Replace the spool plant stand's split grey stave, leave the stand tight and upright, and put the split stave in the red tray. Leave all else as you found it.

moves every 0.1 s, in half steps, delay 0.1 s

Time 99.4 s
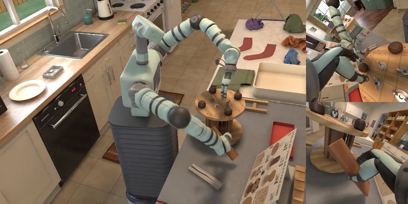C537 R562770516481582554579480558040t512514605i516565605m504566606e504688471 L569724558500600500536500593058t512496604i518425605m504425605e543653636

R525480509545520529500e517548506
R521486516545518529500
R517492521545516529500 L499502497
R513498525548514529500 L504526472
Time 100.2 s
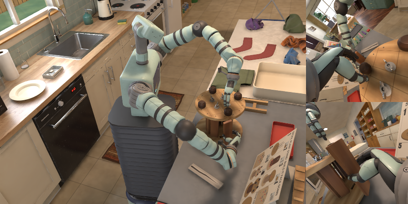C537 R569766525475513596596492527040t511514605i516565605m504566606e510712477 L572735547499600501535500594058t512496604i518425605m504425605e547665624

R511524553532504516500 L499542497
R516530556518502509500 L497538505
R517532551t504538485 L497536505
R511520531 L498522503
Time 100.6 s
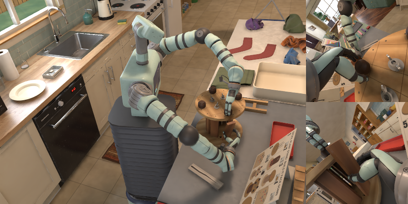C537 R572771534476490597597497524040t511514605i516565605m504566606e513723483 L572744545499600500535500594058t512496604i518425605m504425605e548669623

hold
hold
hold
Lt500497500i500504500m500503500
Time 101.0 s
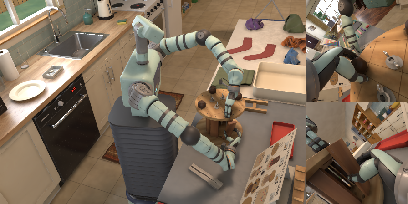C537 R574774537477490597597497523040t511513604i516565605m504566606e514726486 L572747545499600500535500594058t512496604i518425605m504425605e549671622

Lt500494500i500506500m500505500
hold
Lt500495500i500505500m500505500
Rt505538486i501474493m500484496 Lt500495500i500505500m500505500
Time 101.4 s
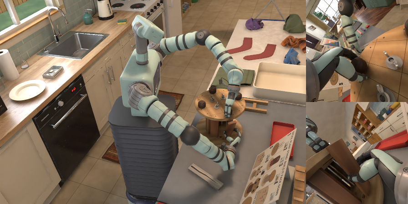C537 R574774538477490597597497523040t511513604i516565605m504566606e514726486 L572747546499600500535500594048t513491604i518431605m504430605e549671622

Li500505500m500505500
Lt500496500i500505500m500505500
Lt500496500i499500500m500505500
Lt500501500i500499500m500505500
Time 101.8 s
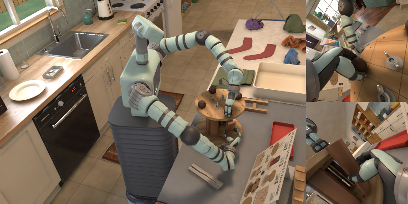C537 R574774537477490597597497523040t512513604i518565605m503566606e514726486 L572747545499600500535500594040t513487604i518435605m504435605e549671622

Lt500497500i500502500m500501500
Lt501490499i500508499m500503499
Lt501489498
Rt506539485 Lt501488498i500508499m500504499
Lt501488498i499508499
hold
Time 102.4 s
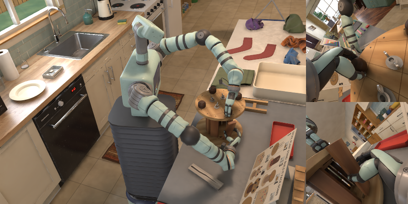C537 R574774537477490597597497523040t513513604i518565605m503566606e514726486 L572747545499600500535500594036t513485604i518436605m504437605e549671622

hold
L498494503498500499500
L498490503497500498500
L497488505494500498500
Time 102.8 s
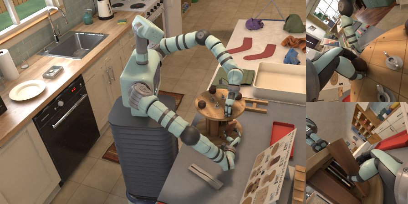C537 R574774537477490597597497523040t514513604i518565605m503565606e514726486 L572747546500600499535501594036t512485604i517436605m504437605e549671623

L497486505494500498500t502486497i500510498m500505498
L497486505496500500500t502484497i500511498m500506498
L497486505496500500500t502482496i500512498
L497488505494500498500
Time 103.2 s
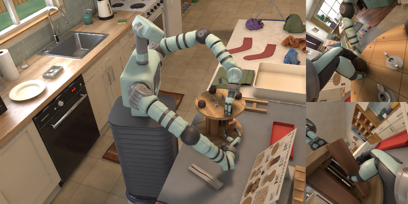C537 R574774537477490597597497523040t514513604i518565605m503565606e514726486 L572745546501600495535504593036t512485604i518436605m504437605e550670626

L497486505494500498500
hold
hold
hold
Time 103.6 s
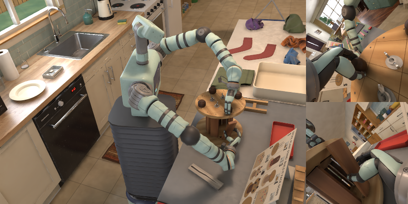C537 R574774537477490597597497523040t514513604i518565605m503565606e514726486 L572744546501600492535507593036t512485604i518436605m504437605e550669627

R495498516
R493500526
R491500528498500499500
R491500525496500500500
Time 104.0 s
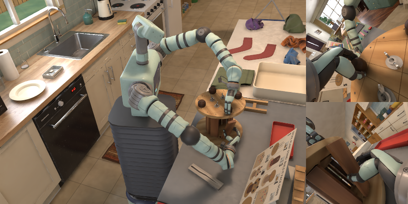C537 R573775541477490597597497523040t514513604i518565605m503565606e515726487 L572744546501600492535507593036t512485604i518436605m504437605e550669627

R492500519496500500500
R495502511494500498500
R497502512488500497500e508488505
R496500514483500496500
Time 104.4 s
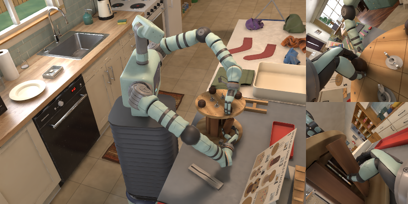C537 R572776544477495597597497523040t514513604i518565605m503565606e515724487 L572744546501600492535507593036t512485604i518436605m504437605e550669627

R495498511488500497500t502539485
hold
hold
hold
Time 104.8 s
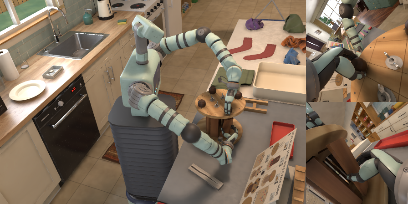C537 R572776545477502597597497523040t514513604i518565605m503565606e516722486 L572744546501600492535507593036t512485604i518436605m504437605e550669627

R495494511489500498500
R493490522477500495500
R492490523474500495500
R492492523476500494500
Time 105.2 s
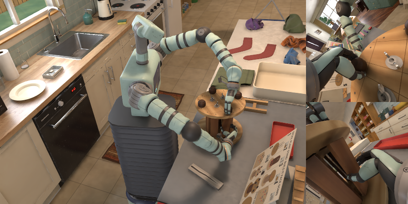C537 R571776549478515596597497523040t514513604i518565605m503565606e516716484 L572744546501600492535507593036t512485604i518436605m504437605e550669627

R492494523476500494500
R493494522479500496500
R494496513488500497500
L498494503
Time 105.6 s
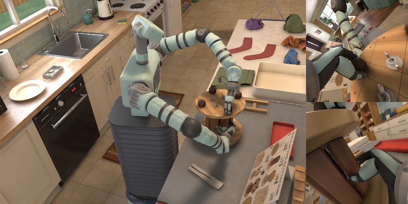C537 R570775552479529593597497523039t515513604i518565605m504565606e516710482 L572744546501600492535507593036t512485604i518436605m504437605e550669627

hold
hold
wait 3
R497498505497498501500
hold
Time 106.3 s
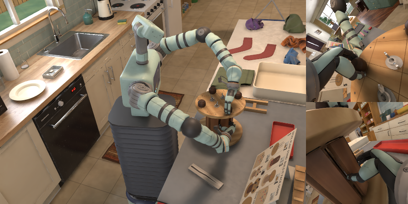C537 R570775552479530593597497523039t515513604i518565605m504565606e516710482 L572743546501600492535507593036t512485604i518436605m504437605e550669627

R497498505498500499500
Rt500539485
hold
hold
L498498503503500499500
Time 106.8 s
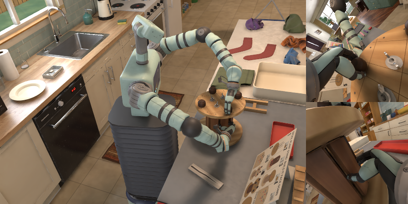C537 R570775553479531593597497523039t514513604i518565605m504565606e516710482 L572743546501600492535507593036t512485604i518436605m504437605e550669627

L499502502504500500500
L497504501504500500500
L497504501504500500500
L499502502504500500500
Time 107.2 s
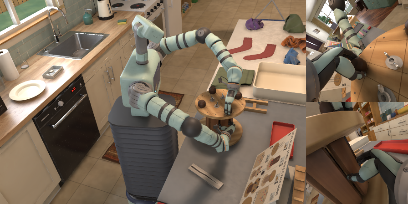C537 R570775553479531593597497523039t514513604i518565605m504565606e516710482 L572745546501600495536504593036t512485604i518436605m504437605e549670625

L499502502504500500500
L499500502
hold
hold
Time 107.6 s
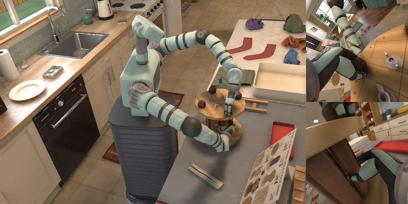C537 R570775553479531593597497523039t514513604i518565605m503565606e516710482 L572746546500600498536502593035t513484604i518436605m504437605e549670624

L498492503498500499500
L498490503497500498500
L497488505496500500500
L497486505496500500500
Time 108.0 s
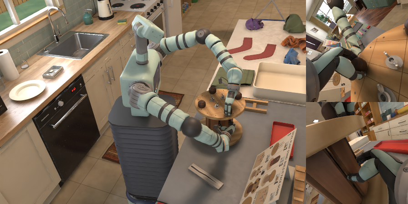C537 R570775553479531593597497523040t514513604i518565605m503565606e516710482 L572745546501600496536504593036t513485604i518436605m504437605e549670625

L497486505494500498500
L497488505
Lt503483496i499513497
L498492503
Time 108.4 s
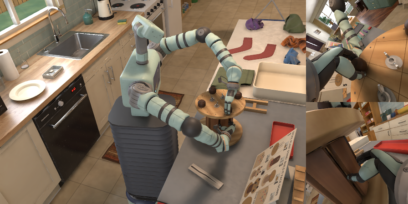C537 R570775553479531593597497523040t514513604i518565605m503565606e516710482 L572744546501600493536506593036t512484604i518436605m504437605e550669627

hold
L498494503498498499500
hold
L498496503500500500500
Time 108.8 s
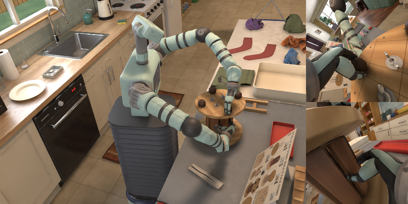C537 R570775553479531593597497523040t514513604i518565605m503565606e516710482 L572743546502600492535507593036t513485604i518436605m504437605e550669627

hold
hold
hold
R499498502499500502500
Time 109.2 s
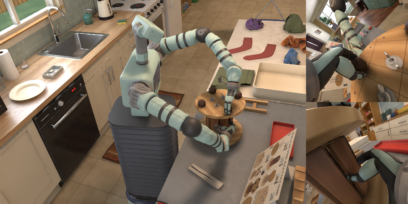C537 R570775553479531593597497523040t514513604i518565605m503565606e516710482 L572743546501600493536506593036t513485604i518436605m504437605e550669627

hold
Rt500538485i499474492m501485495
hold
hold
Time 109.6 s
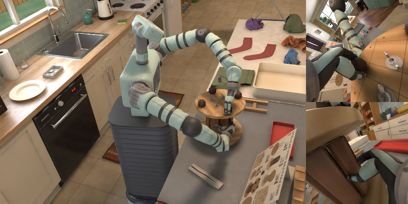C537 R570775553478531593597498523040t514513604i518565605m504565606e516709482 L572743546501600493536506593036t513485604i518436605m504437605e550669627

hold
L498498503502500501500
L499502502504500500500
L499504502504500500500
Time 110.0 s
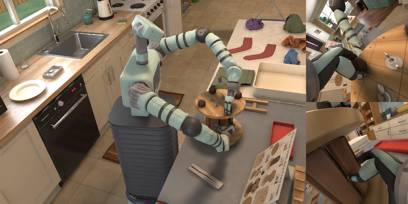C537 R570775553478531593597498523040t514513604i519565605m505565606e516709482 L572744546501600494536505593036t513485604i518436605m504437605e550670626

L499502502504500500500
L497504501504498500500
R499498502 L497504501504498500500
hold
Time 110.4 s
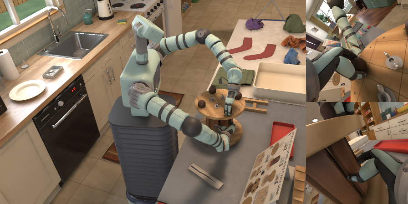C537 R570775553478531592597498523040t514513604i519565605m505565606e516709482 L572746546500600498535502594036t513485604i518436605m504437605e549670624

R499498502501500498500
hold
hold
hold
L499502502502500501500t501491499i499506499m500503500
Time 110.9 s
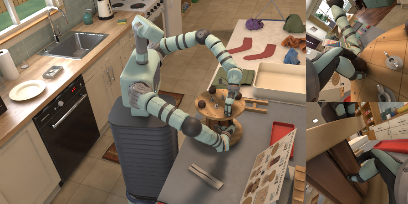C537 R570775553479531593597498523040t514513604i519565605m505565606e516709482 L572746545500600498535502594036t513485604i518436605m504437605e549670623

L499504502504500500500t500499500i500501500m500501500
Lt500501500i500499500m500499500
Lt500502500i500499500m500498500
Lt500502500i500498500m500498500
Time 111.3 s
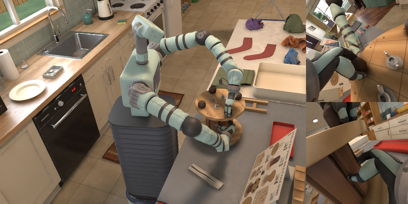C537 R570775553479531593597498523040t514513604i519565605m505565606e516709482 L572747545500600500535500594039t512487604i518434605m503435605e549671622

L498494503t500502500i500497500m500497500
L498472503t500508500i500491500m500492500
L498448503i500493500
L497440512m500494500
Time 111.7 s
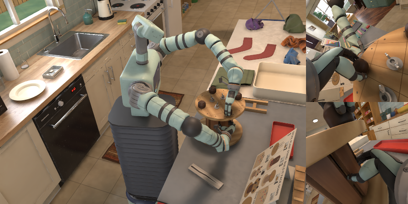C537 R570775553479531593597498523040t514513604i519565605m505565606e516709482 L572741546500600500535500594052t512493604i518427605m503429605e548667623

L493444526
L486458555
L480474575
L484486554
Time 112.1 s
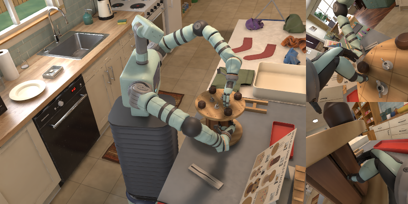C537 R570775553479531593597498523040t514513604i519565605m505565606e516709482 L570732556500600499535500594056t512495604i518426605m503426605e546658634

hold
L498498503
hold
hold
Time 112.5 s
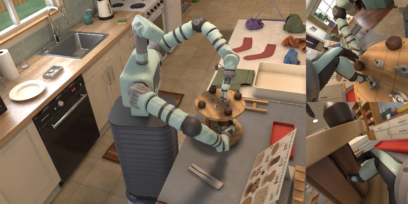C537 R570775553479531593597498523040t514513604i518565605m505565606e516709482 L569732558500600500535500594056t512495604i518426605m503426605e546657636

Lt514493501i500492499m500497500
Lt536475496i501477494m500486500
Lt546454482i503464485m500463494
Lt533439467i504464479m500455486
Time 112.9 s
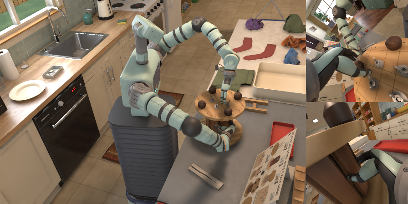C537 R570775553479531593597498523040t514513604i518565605m505565606e516709482 L569732558500600500535500594055t546475602i519404600m503410606e546657636

Lt498437461i503478485m500465484
Lt486458472
Lt488483489i501496496m500492492
Lt496499500i497507507m500502501
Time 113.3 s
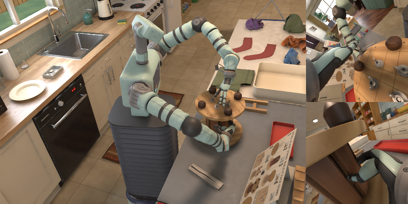C537 R570775553479531593597498523040t514513604i518565605m505565606e516709482 L569732558500600500535500594024t551415564i522382585m503375590e546657636

Lt497512508i492531520m500533516
Lt490523511i492559523m500574506
Lt480533506i496567512m502579475
Lt474536496i499545502m502553458
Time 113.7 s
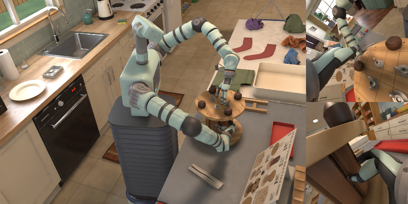C537 R570775553479531593597498523040t514513604i518565605m505565606e516709482 L569732558500600500535500594000t539435575i514434608m503445596e546657636

Lt480526494m502519467
Li500506499
Li500504499m500501496
L501500506t497504499i500504499
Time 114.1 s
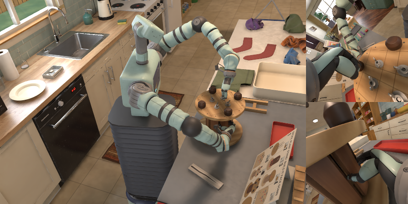C537 R570775553479531593597498523040t514513604i518565605m505565606e516709482 L569732558500600500535500594000t520461569i514456606m505463563e546657636

R499500502 L516514530t498502499i501504499
R499504502 L531530556
R499504502 L529538555500502500500
R497506501 L520538539
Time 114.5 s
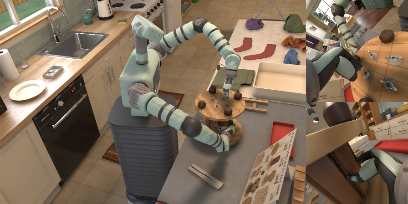C537 R570776553479531593597498523040t514513604i519565605m505565606e516710483 L574738567500600500536500593000t518463568i515459605m505463563e549661641

R497508501 L511534519
R497510501 L503530507
L499518502
hold
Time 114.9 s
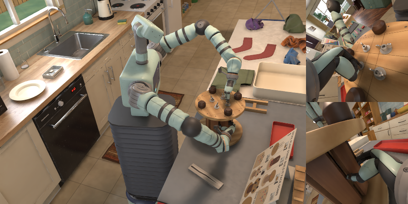C537 R570776553479530593597497523039t516513604i519565605m505565605e516710483 L576745570500600500536500593000t518463568i515459605m505463563e551665642

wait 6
L500498500
L501498498
hold
hold
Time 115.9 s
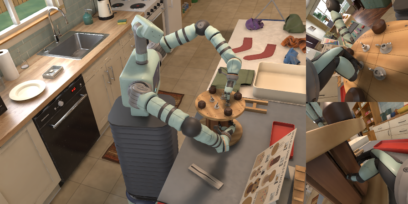C537 R570776553479530593597497523039t516513604i519565605m505565605e516711483 L576745569500600500536500593000t518463568i515459605m505463563e551665642

hold
L518498498
L536498492
L527498477
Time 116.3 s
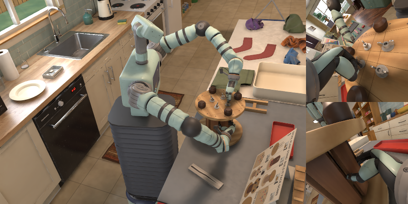C537 R570776553479531593597497523039t516513604i519565605m505565605e516711483 L580745568500600500536500593000t518463568i515459605m505463563e552668640

L508498462
L483498463
L464500474i499497501
L457500496
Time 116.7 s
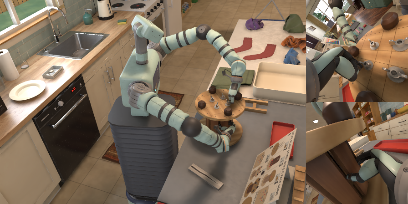C537 R570776553479530593597497523039t516513604i519565605m505565605e516710483 L578745561500600500536500593000t518463568i515462604m505463563e551668635

L461498520i499496501
Rm499486496 L478498538
L498498544
L522498536i500499500
